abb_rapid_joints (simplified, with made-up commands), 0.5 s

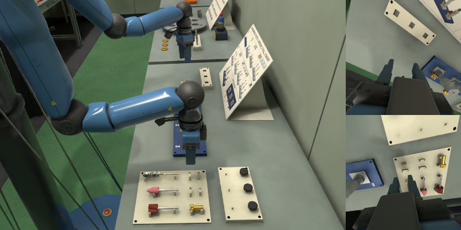R joints 8 1 101 1 -103 7, 437 -262 94, -1 1 -100, -26 -97 -1, 26. L joints 15 31 66 0 -98 -8, 601 356 142, 0 0 -100, 13 -99 0, 52. Torso joints 837. Base. Camera 257 -886 707, 17 80 -57, 97 -24 -5
T_ROB_R: MoveAbsJ [7.7,1.2,100.6,0.6,-102.6,7.4], v10, fine, tool0;
T_ROB_R: g_MoveTo 25.6;
T_ROB_L: MoveAbsJ [15.2,31.2,66.5,0.3,-97.6,-7.7], v10, fine, tool0;
T_ROB_L: g_MoveTo 52.4;
Set_torso [836.8];
Set_base [0.0,0.0,0.0];

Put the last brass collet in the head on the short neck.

T_ROB_R: MoveAbsJ [23.0,7.7,88.1,-0.1,-96.0,-8.0], v300, fine, tool0;
Set_base [0.1,0.0,0.0];
